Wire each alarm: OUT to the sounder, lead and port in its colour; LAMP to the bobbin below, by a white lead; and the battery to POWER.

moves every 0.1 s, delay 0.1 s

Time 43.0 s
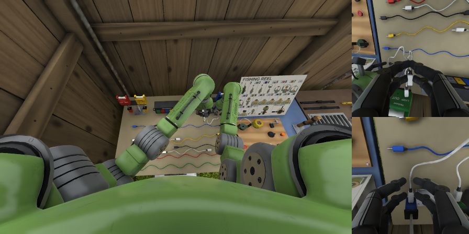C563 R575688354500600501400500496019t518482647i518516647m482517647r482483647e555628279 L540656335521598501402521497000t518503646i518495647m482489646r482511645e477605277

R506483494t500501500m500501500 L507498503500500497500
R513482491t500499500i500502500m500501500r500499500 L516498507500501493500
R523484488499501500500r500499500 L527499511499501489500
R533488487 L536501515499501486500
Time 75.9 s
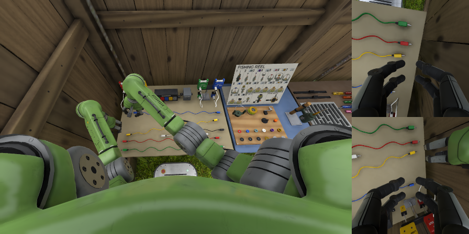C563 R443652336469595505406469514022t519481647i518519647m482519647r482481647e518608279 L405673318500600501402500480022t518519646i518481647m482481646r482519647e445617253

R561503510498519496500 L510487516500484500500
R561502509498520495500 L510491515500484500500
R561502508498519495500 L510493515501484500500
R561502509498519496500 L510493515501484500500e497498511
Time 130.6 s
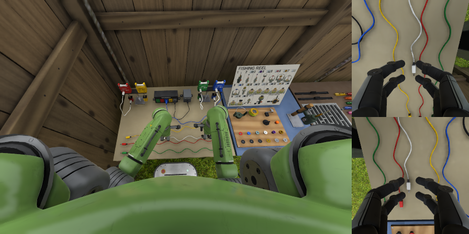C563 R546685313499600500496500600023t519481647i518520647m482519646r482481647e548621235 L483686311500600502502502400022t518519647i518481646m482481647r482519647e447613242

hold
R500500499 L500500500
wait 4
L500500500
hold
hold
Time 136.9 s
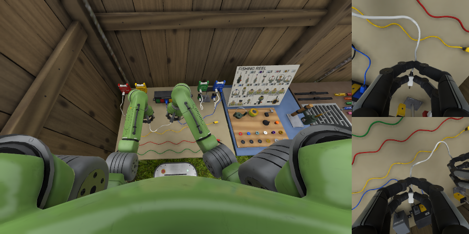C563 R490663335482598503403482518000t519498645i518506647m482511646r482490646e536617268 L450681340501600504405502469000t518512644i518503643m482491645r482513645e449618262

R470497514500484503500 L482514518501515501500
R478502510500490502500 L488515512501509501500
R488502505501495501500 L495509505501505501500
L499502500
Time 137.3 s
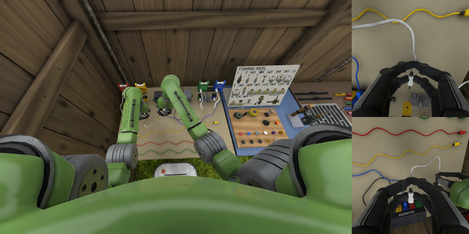C563 R479663340479598499402479497000t519498645i518506647m482511646r482490646e531615276 L443687347501600504401501488000t518512644i518503643m482491645r482513645e448620267

hold
hold
hold
hold
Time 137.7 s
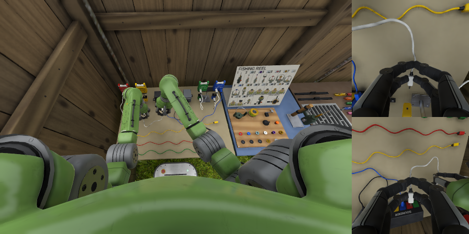C563 R478662341479598500402479497000t519498645i518506647m482511646r482490646e531615276 L443687347500600504401501489000t518512644i518503643m482491645r482513645e448620268

R501500500
R502500500
hold
hold
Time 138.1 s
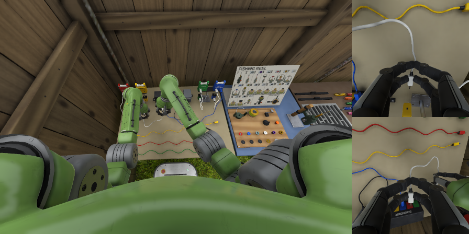C563 R479663341479598500402479497000t519498645i518506647m482511646r482490646e531615276 L443687347500600504401501489000t518512644i518503643m482491645r482513645e448620267

hold
hold
B504500500
B514500501
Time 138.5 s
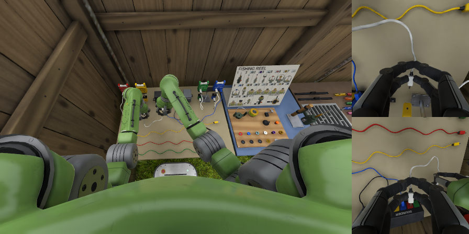C563 R479663341479598500402479497000t519498645i518506647m482511646r482490646e531615277 L443687347500600504401501489000t518512644i518503643m482491645r482513645e448620268

B526500501
B533500501
B532500501
B523500501
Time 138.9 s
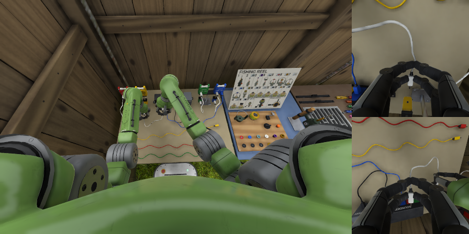C563 R479663342479598500402479497000t519498645i518506647m482511646r482490646e531615279 L443687348500600505401501489000t518512644i518503643m482491645r482513645e448620270

hold
hold
R501495489
hold
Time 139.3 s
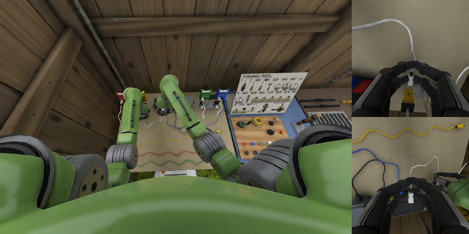C563 R479663339479598500402479497000t519498645i518506647m482511646r482490646e531615273 L443687345500600504401501489000t518512644i518503643m482491645r482513645e448620264

hold
hold
hold
hold
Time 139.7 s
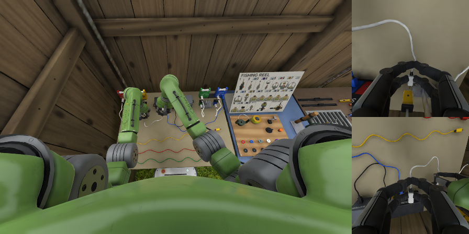C563 R479663342479598500402479497000t519498645i518506647m482511646r482490646e531615276 L443687347500600504401501489000t518512644i518503643m482491645r482513645e448620268

hold
hold
hold
R501500500
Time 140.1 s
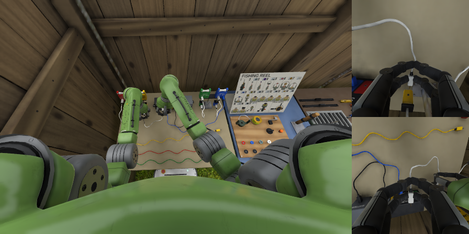C563 R479663341479598500402479497000t519498645i518506647m482511646r482490646e531615276 L443687347500600504401501489000t518512644i518503643m482491645r482513645e448620268

hold
hold
hold
L501499499
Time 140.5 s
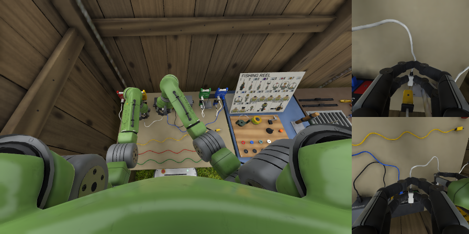C563 R479663341479598500402479497000t519498645i518506647m482511646r482490646e531615276 L443687347500600504401501489000t518512644i518503643m482491645r482513645e448620267

L501499501
L501499503
L500499504
L500499505
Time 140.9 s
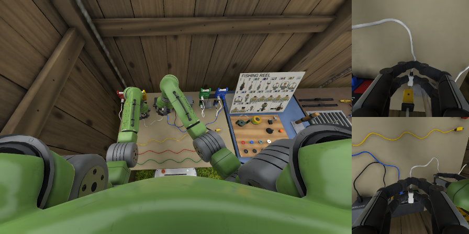C563 R479663341479598500402479497000t519498645i518506647m482511646r482490646e531615276 L443687349500600504401501489000t518512644i518503643m482491645r482513645e448620269

L501500505
L501500504
L501499504
L500498503
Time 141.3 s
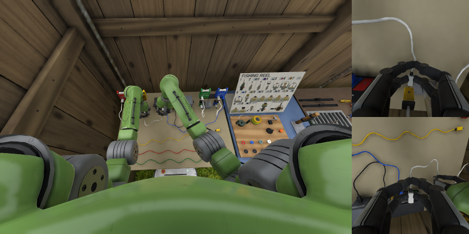C563 R479663341479598500402479497000t519498645i518506647m482511646r482490646e531615276 L443687351500600504401501489000t518512644i518503643m482491645r482513645e448619271

L500499504
L500499504
L501499504
L501499503
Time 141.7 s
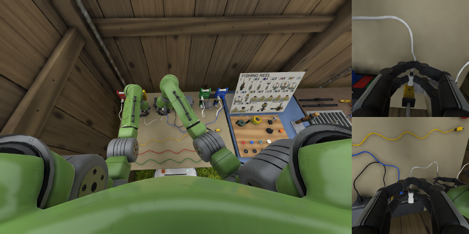C563 R479663341479598500402479497000t519498645i518506647m482511646r482490646e531615276 L443687353500600504401501489000t518512644i518503643m482491645r482513645e448619273

L500499504
L500499504
L501498504501501500500
L501497505
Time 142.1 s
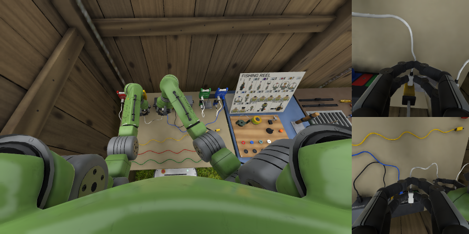C563 R479663341479598500402479497000t519498645i518506647m482511646r482490646e531615276 L443687355500600504401501489000t518512644i518503643m482491645r482513645e447619275

L501497506501500500500
L501497506
L501496507
L501495508
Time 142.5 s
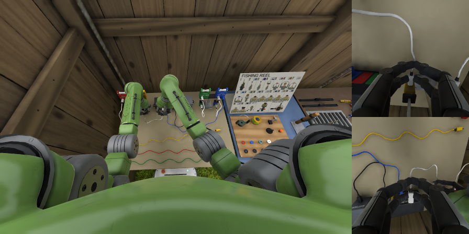C563 R479663342479598500402479497000t519498645i518506647m482511646r482490646e531615276 L443687356500600504401501489000t518512644i518503643m482491645r482513645e447618277

L501494510
L501494511
hold
L501495509
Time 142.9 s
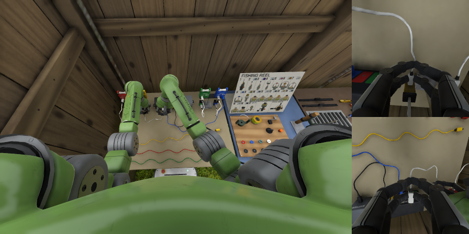C563 R479663342479598500402479497000t519498645i518506647m482511646r482490646e531615277 L443687358500600503401500489000t518512644i518503643m482491645r482513645e447618280

L501496506
L501496503
L501497501
hold
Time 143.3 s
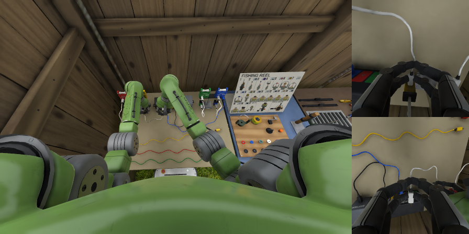C563 R479663342479598500402479497000t519498645i518506647m482511646r482490646e531615277 L443687357500600504401501489000t518512644i518503643m482491645r482513645e447618278

hold
hold
L501497499
L501497497502501500500t500472483i500535468m500543467r500455467
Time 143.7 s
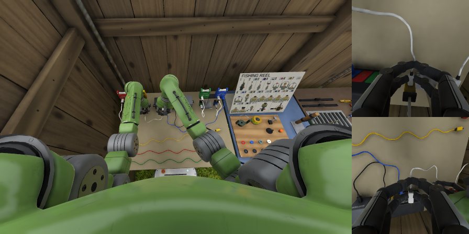C563 R479663341479598500402479497000t519498645i518506647m482511646r482490646e531615276 L443687357500600504401501489000t518512644i518503643m482491645r482513645e447618277

L501497497t500487495i500511491m500521489r500476488
L501497497t500502501i500486502m500497500r500499499
Lt500506503i500480504m500492502r500504501
L501497497t501508503i500479504m500491501r500504501
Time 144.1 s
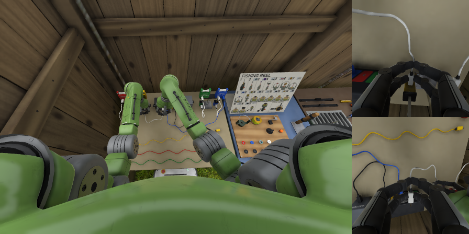C563 R479663341479598500402479497000t519498645i518506647m482511646r482490646e531615275 L443687356500600506401501490000t518511644i518497643m482489646r482514646e448619275

L501493496t500505502i500486503m500492501r500504501
L500488496i500496500m500497500r500502500
L499481496i500501500r500501500
L498475495t500501500i500500499m500499500r500501500
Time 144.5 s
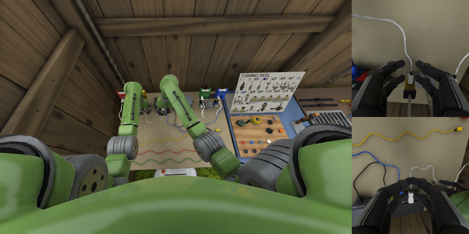C563 R479663341479598500402479497000t519498645i518506647m482511646r482490646e531615276 L443683355500600506401501490021t518518647i518481647m482481647r482518647e447617274

L496468494i500499500r500501500
R499498499 L494462494i500499500m500499500
R493495501500500501500 L486457493499501500500
R485492503 L477456491498502500500
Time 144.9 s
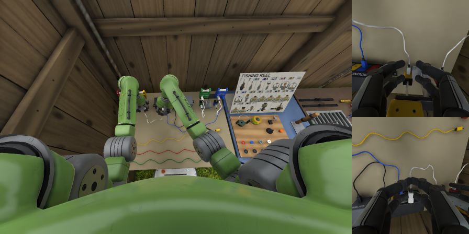C563 R478663341479598500402479497000t519498645i518506647m482511646r482490646e530615277 L441669353500600506400501490022t518519647i518481646m482481647r482519647e446612272

R475488506499500502500 L463463488498503500500
R465485509498499503500 L452472486498503500500
R457486509498499503500 L449479485497503500500
R453489508498499504500 L453484486497503500500
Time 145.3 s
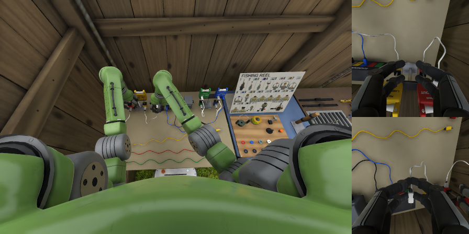C563 R466658345476597497403476496000t519498645i518506647m482511646r482490646e522609285 L424654348501600504400501494022t518519647i518481646m482481647r482519647e441606273

R454496505499499504500 L463490488
R458503503499499504500 L474495491499502501500
R467507502499499504500 L488497494
R474508503
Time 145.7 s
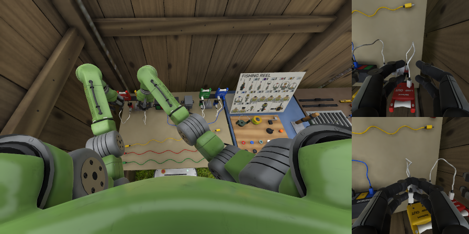C563 R447657347472596494404471496000t519498645i518506647m482511646r482490646e513604291 L409651344501600502400501498022t518519647i518481646m482481647r482519647e438605273

R484507505500500502500 L502499499
R493506507
R499504505
hold
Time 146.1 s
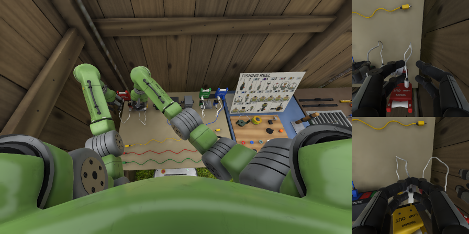C563 R440660350470595493405469496000t519498645i518506647m482511646r482490646e509602295 L409651344501600502400501498022t518519647i518481646m482481647r482519647e438605273

hold
hold
hold
hold
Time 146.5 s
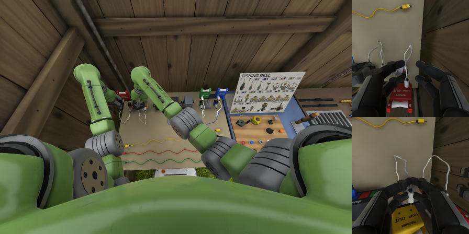C563 R440660350469595494405469496000t519498645i518506647m482511646r482490646e509603295 L409651344501600502400501498022t518519647i518481646m482481647r482519647e438605273

R501498499 L502499499
hold
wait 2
R501500500
R500500502
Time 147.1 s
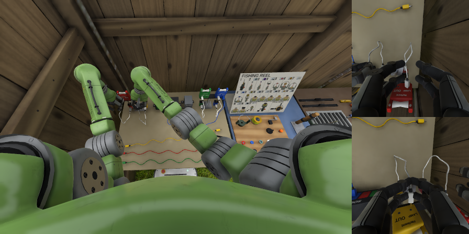C563 R440660350469595494405469496000t519498645i518506647m482511646r482490646e509603295 L409651344501600502400501498022t518519647i518481646m482481647r482519647e438605273

R500501503
R501501503501501501500
R501500504
R501499504
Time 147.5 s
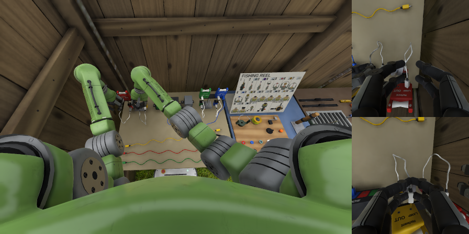C563 R440661352469595495405468496000t519498645i518506647m482511646r482490646e509602295 L409651344501600501400501498022t518519647i518481646m482481647r482519647e438605273

R501499503
R501499503
R501499503
R501499504
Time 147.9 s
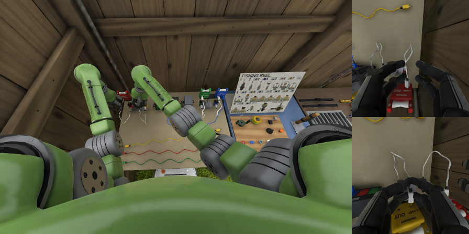C563 R440661354469595495405468496000t519498645i518506647m482511646r482490646e508601297 L409651344501600502400501498022t518519647i518481646m482481647r482519647e438605273

R501499505
R501498506
R502497507
R502497507
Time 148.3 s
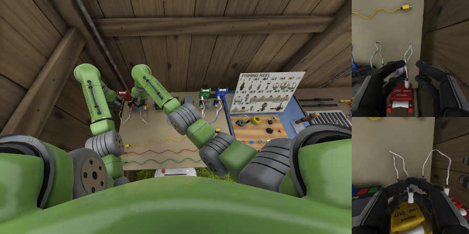C563 R439661356469595494405468496000t519498645i518506647m482511646r482490646e507600299 L409651344501600502400501498022t518519647i518481646m482481647r482519647e438605274

R502497508
R502496509501500500500
R502496511
R502495512
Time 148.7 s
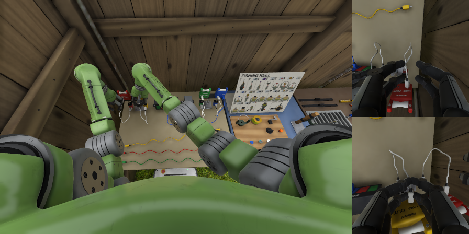C563 R440661357469595494405469496000t519498645i518506647m482511646r482490646e507599302 L409651345501600502400501498022t518519647i518481646m482481647r482519647e438605275

R502495513
R502496512
R502496509
R501497506
